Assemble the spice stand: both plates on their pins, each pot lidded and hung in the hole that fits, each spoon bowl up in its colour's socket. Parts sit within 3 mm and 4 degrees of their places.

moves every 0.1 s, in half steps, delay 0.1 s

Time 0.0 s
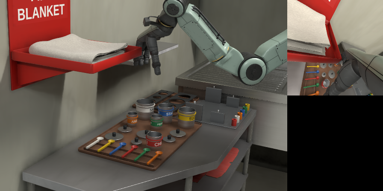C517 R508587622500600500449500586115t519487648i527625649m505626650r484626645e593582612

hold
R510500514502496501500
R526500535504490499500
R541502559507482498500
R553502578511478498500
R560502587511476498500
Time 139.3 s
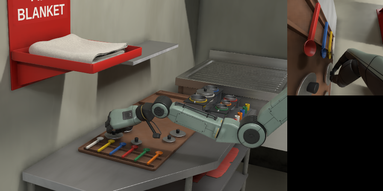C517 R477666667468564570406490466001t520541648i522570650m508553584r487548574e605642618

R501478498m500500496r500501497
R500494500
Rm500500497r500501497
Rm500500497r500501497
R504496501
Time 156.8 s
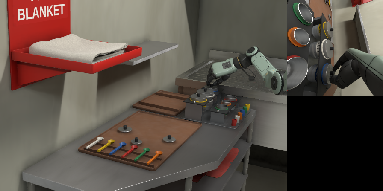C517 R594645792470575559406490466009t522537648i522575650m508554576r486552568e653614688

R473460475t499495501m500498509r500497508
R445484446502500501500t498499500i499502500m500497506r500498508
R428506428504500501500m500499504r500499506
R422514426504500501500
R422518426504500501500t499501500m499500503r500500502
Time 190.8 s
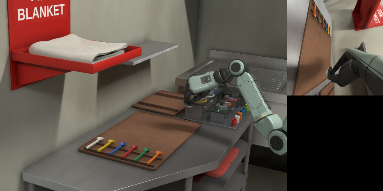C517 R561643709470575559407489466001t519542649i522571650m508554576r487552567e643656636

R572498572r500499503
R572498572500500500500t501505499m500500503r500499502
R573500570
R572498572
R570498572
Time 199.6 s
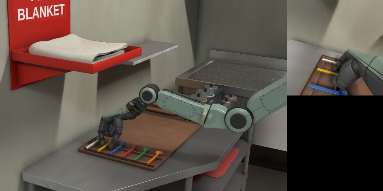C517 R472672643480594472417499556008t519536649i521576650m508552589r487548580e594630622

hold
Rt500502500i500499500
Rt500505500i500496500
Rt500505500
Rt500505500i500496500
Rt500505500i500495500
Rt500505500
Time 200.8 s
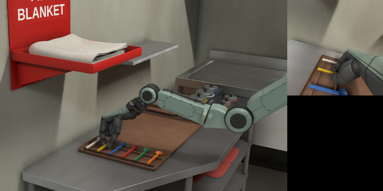C517 R472672643480594472417499556000t520545649i522568650m508552589r487548579e593630622

Rr500500496
Rm500500496r500500497
R500486500m500500496r500500497
R500472500m500500496r500501497
R500462500m500500496r500501497
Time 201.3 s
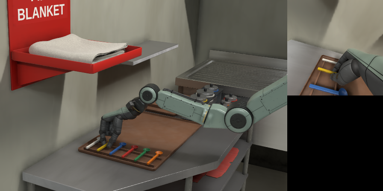C517 R472670643480594472417499556000t520545649i522568650m508552582r487548573e593630622

R500462500
R500476500m500500496r500501497
hold
hold
R510476508m500502498r500501498
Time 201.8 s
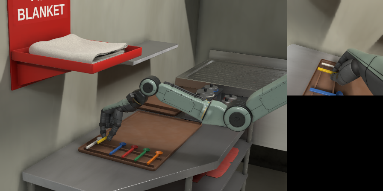C517 R472664643480594472417499556000t520545649i522568650m508552577r487550569e592629622

R520450516502498501500
R528428523504496499500
R536416530504496499500
R547418540507494498500
R559432549510492497500
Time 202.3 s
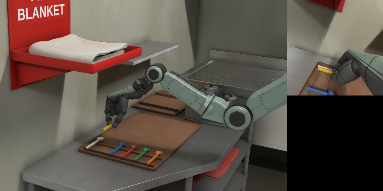C517 R480647649480595475416497554000t520545648i522568650m508554576r487551567e594629626

R569454558511492498500
R577476565513490498500
R580492567514488496500
R580498567514488496500
R580500567516490497500
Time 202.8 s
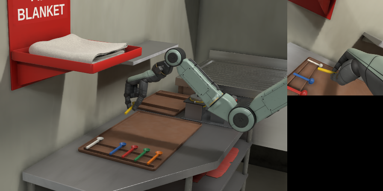C517 R500638666483598486412491546000t520545649i522568650m508554576r487551567e603635634

R580498567516490497500
R582498567516488497500
R582500567515488499500
R582498567513488498500
R580498567514490496500
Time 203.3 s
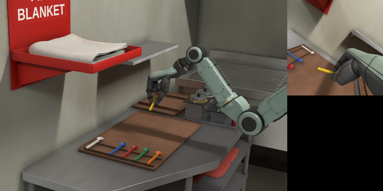C517 R522638685484599499407485535000t520545648i522568650m508554576r487551567e615641641

R580500567516490497500
R580500567516488497500
R580498567516490497500
R581498565516490497500
R581498565515490499500
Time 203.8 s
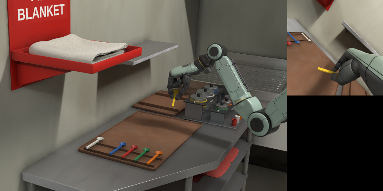C517 R545637704485598513404482522000t520545648i522568650m508554576r487551567e627644648

R580498567515490499500
R580498567516490497500
R578498566516490497500
R578500566513490498500
R581500565513490498500
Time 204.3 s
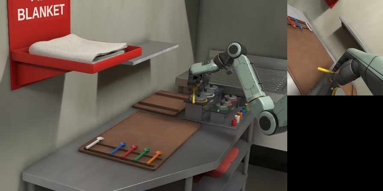C517 R567636723484595526402481510000t520545648i522568650m508554576r487551567e639644656

R581498565516490497500
R580498567516490497500
R578498566515490499500
R579500564515490499500
R581500565516490497500
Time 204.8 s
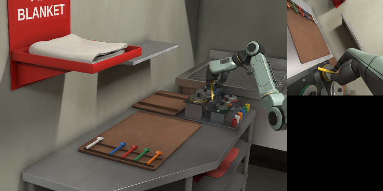C517 R590636743481591538402481497000t520545648i522568650m508554576r487551567e650642664

R580498567516490497500
R580498567515490499500
R580498567517490500500
R581500565517490500500
R581502565515490499500
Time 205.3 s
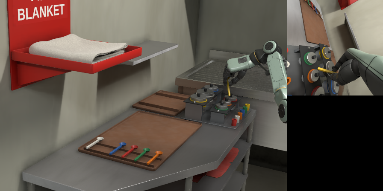C517 R612635762478584550403484484000t520545648i522568650m508554576r487551567e662636672

R579510564514492496500
R577522563513492498500
R569542556513492500500
R559558549509496499500
R543556534505498498500
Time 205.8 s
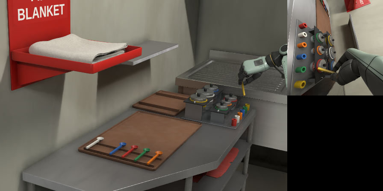C517 R633643779473577557405487473000t520545649i522568650m508554576r487551567e673629679

R526542522
R511522510503500499500
R504508501
hold
hold
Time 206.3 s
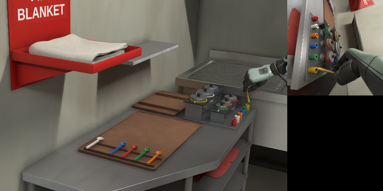C517 R638650784473576559405488472000t520545648i522568650m508554576r487551567e675628680

R497506501
R496514505500502500500
R497512508
R498506506
R498504506
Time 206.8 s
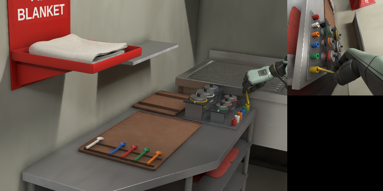C517 R638652785474576559404488473000t520545648i522568650m508554576r487551567e674628680

R498504506
R498502506502500501500
R498504506
R500504500504498501500
R501502496508498503500
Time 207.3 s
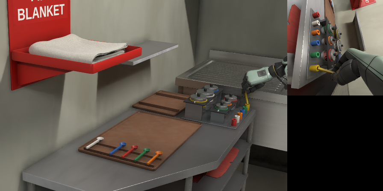C517 R637654786473576560405488472000t520545648i522568650m508554576r487551567e674627680

R503502492509498505500
R504504489513496507500
R507502487518494509500
R508504484521492512500
R509504482525490513500
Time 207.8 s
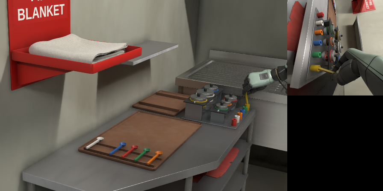C517 R638654784466565568407486467000t520545648i522568650m508554576r487551567e676634674

R509506482525488513500
R508508484526488511500
R508512484526490511500
R508516484526492511500
R507516486524494511500
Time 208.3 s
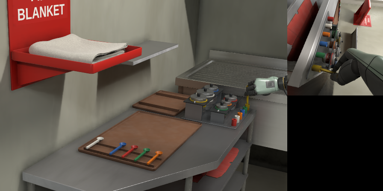C517 R640655779452543577412485454000t520545648i522568650m508554576r487551567e679640667

R503518491515496505500
R501516498
R499512502
R498510499
R499504497500502500500
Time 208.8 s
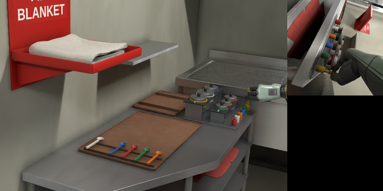C517 R640659778449533579414487451000t520545648i522568650m508554576r487551567e679641665

hold
R500500500
hold
Rt501505498i501495498r500501500
Rt500502500i500498500r500501500
Rt500499500i500501500r500499500
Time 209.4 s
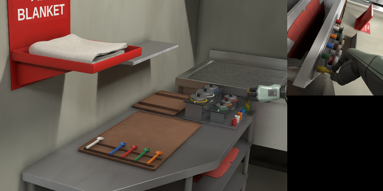C517 R640659778450533580414487451000t520545648i522568650m508554576r487551567e679642665

Rr500499500
Rt500499500i500501500
Rt500499500i500501500
Rt500497500i499503500
hold
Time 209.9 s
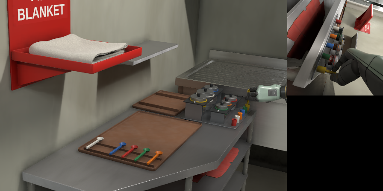C517 R640659778450533580414487451000t519543649i522570650m508554576r487551567e679642665

Rt500497500m500500502r500499503
Ri500501500m500497505r500499506
Rm500498510r500500508
Rm500499505r500499507
Rm500500503r500499506
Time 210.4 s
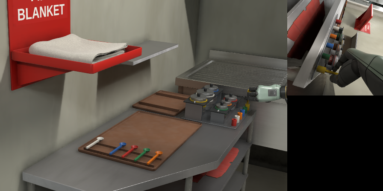C517 R640659778450533580414487451003t519540649i521572650m508552583r487550574e679642665

Rm500500503r500499504
Rm500500503
R501498496t500498500i500502500m500500503
R511490481t500497500i499503500m500500503r500500501
R518476462498500499500t500497500
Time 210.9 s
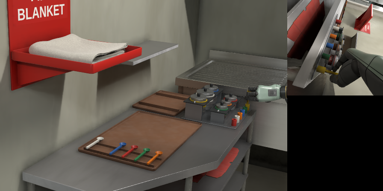C517 R641659777450533580414487451004t519539649i521573650m508552587r487549579e680643663

R500454453496502501500m500500502
R474438453491504501500i500501500
R450454444485506501500
R433482432478508501500
R427500425477510500500
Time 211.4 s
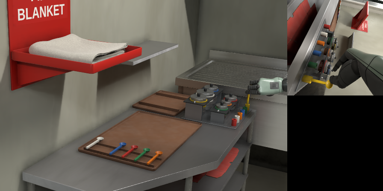C517 R635648763454541578411482457008t519537649i521575650m508552589r487549580e675652651

R427504425477512500500
R427504425474512501500
R427506425474510501500
R427506425477510500500
R427506425477510500500
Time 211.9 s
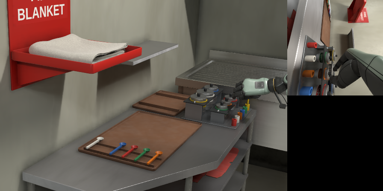C517 R615650741463560571407474473008t519537649i521576650m508552589r487549580e666659634

R427506425474510501500
R427506425474510501500
R429506426475510500500
R429506426475510500500
R427506425476510502500
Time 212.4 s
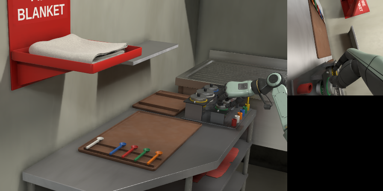C517 R595652720471576558405471491008t519537649i521576650m508552589r487549580e660662624

R428506428476510502500
R429506426475510500500
R429506426475510500500
R428506428474510501500
R428506428474510501500
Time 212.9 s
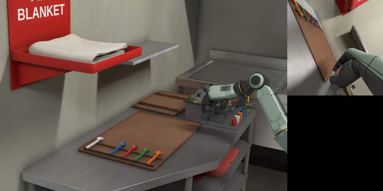C517 R575655698477588541405471508008t519537649i521576650m508552589r487549580e655663619

R429508426475512500500
R429508426475512500500
R430506428474510501500
R428506428474510501500
R428508428476510502500
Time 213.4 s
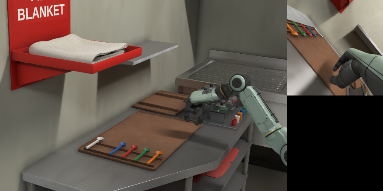C517 R555657677480596521407475526008t519537649i521576650m508552589r487549580e647661618

R431508427477510500500
R430508428475512500500
R428508428474512501500
R430508428474510501500
R431508427474510501500
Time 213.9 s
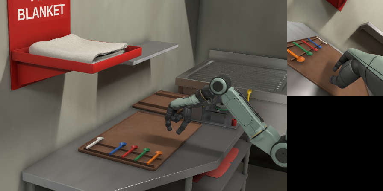C517 R535660655482598499410484542008t519537649i521576650m508552589r487549580e635658616

R431508427475512500500
R430508428477512500500
R430510428476510502500
R434514430476510502500
R446516443483508500500
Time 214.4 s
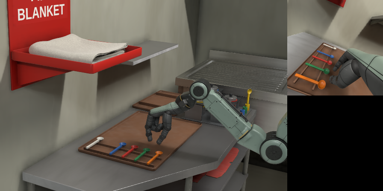C517 R515663634481596478416496554008t519537649i521576650m508552589r487549580e623654613

R461518461491504501500
R479512480
R494504494
hold
hold
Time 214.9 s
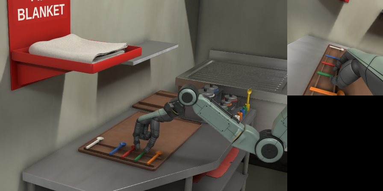C517 R508666626481594472417499556008t519537649i521576650m508552589r487549580e621653612

R501512503
R501526503499500502500
R502528501
R502520501
R502510501
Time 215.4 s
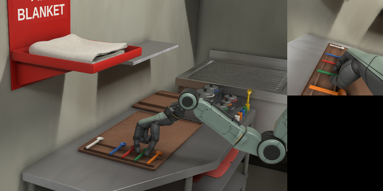C517 R508671626480594472417499556008t519537649i521576650m508552589r487549580e623654611

hold
hold
hold
Rt500504500i500497500
Rt500505500i500495500
Rt500505500
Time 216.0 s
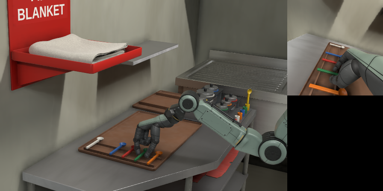C517 R508672626480594472417499556004t519540649i521573650m508552589r487549580e624654611

Rt500505500i501495500
Rt500504500i501495500
Rt500504500i501495500
Ri500498500
Rt500504499i500496499r500500499
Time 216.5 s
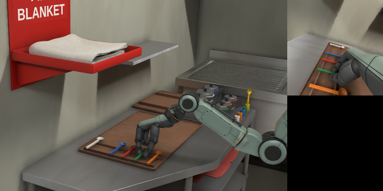C517 R508671626480594472417499556000t519544649i522568651m508552589r487549580e624654611

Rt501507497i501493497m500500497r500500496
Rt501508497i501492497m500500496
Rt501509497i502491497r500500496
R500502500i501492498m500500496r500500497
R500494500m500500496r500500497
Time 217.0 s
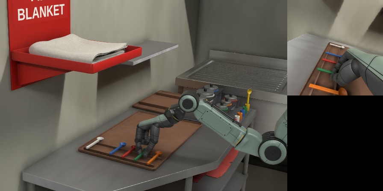C517 R508672626480594472417499556000t520545648i522567650m508552585r487549575e624654611

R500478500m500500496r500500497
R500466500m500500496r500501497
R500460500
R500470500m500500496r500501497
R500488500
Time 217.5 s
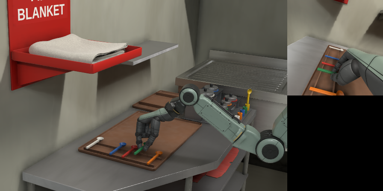C517 R508664626480594472417499556000t519545648i522567651m508552579r487550571e621653612

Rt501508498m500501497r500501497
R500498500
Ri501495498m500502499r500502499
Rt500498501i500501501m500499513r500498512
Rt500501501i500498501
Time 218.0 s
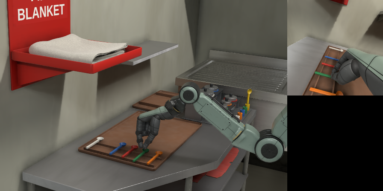C517 R508664626480594472417499556000t520548648i522564650m508553578r487551570e621653612

Rt500502501
R498504495t500495500i499505499
R493514485t500491500i498512501
R493516485501502498500t500489500i499512500
R496508492
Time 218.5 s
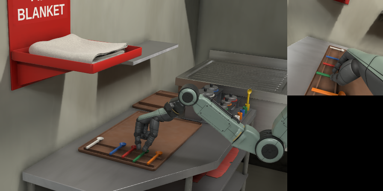C517 R507666624480594472418499557003t519540649i521574651m508552589r487549580e620653611

R499500497500500500500i500502499
hold
hold
R502514501
R501526503
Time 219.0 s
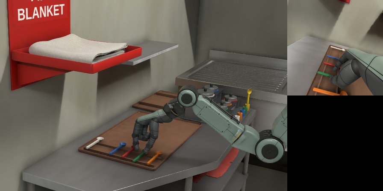C517 R507667624480594472418499557008t519536649i521575650m508552589r487549580e621653611

R501526503
R502520501
R501512498
hold
hold
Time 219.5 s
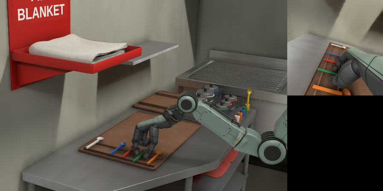C517 R507672624480594472418499557008t519536649i521575650m508552589r487549580e623654610

hold
Rt500505500i500497500
Rt500507500i500495500
hold
Rt500506500i501495500
Rt500506500i501495500
Rt500506500i501495500
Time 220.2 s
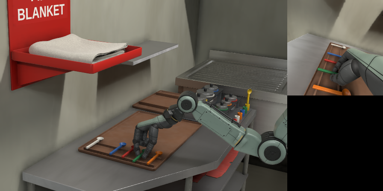C517 R507672624480594472418499557000t520544649i522570650m508552589r487549580e623654610

Rt500503499i500498499
Rt501506497i501494497m500500498r500500498
Rt501508497i501492497m500500496r500500496
hold
Rm500500496r500500496
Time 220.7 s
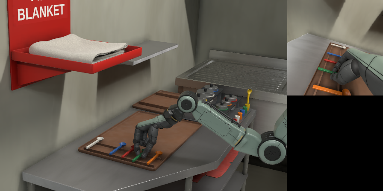C517 R507672624480594472418499557000t520546649i522569650m508552586r487549577e623654610

R500502500m500500496r500500497
R500494500m500500496r500500497
R502478501m500500496r500501497
R499464502
R500462500m500500496r500501497
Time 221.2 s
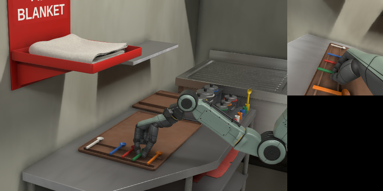C517 R507668624480594472418499557000t520546649i522568650m508553581r487549572e621653611

R500470500
R500486500m500501497r500501497
hold
hold
Rm500501499r500501499
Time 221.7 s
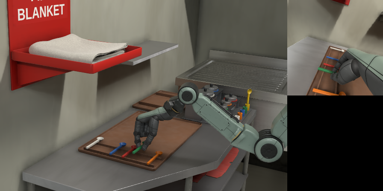C517 R507664624480594472418499557000t520546649i522568650m508554577r487551568e620652611

R505486504
R512464513502498501500
R522442527504496499500
R535428540507496498500
R548434555511494498500
